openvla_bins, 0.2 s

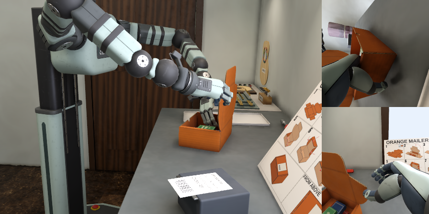R 162 -31 893, 35 37 86, 93 0 -37, 36, tips 12 15 104, 17 64 105, 3 64 105, -11 64 102. L 200 73 1210, 40 91 6, 37 -23 90, 28, tips 13 -18 104, 17 -58 106, 3 -59 105, -11 -58 103. Base. Camera 390, 1 -97 -25

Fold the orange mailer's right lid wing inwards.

128 128 128 128 128 128 113 128 128 128 128 128 128 128 128 128 128 128 128 128 129 128 128 128 128 73 128 126 128 128 130 128 128 128 128 128 129 128 128 128 128
